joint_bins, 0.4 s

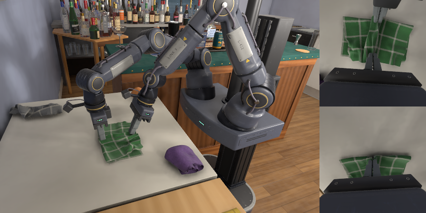R joints -23 75 -1 38 -15 79 28, 612 36 816, -7 0 -100, 0 -100 0, 2. L joints -45 46 -26 108 -30 18 52, 497 42 817, 39 0 -92, 0 -100 1, 2. Torso joints 443. Base. Camera 685 681 1301, -37 -79 -49, -91 40 4

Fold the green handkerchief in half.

128 128 128 128 128 128 128 55 128 128 128 128 128 128 128 55 128 128 128 128
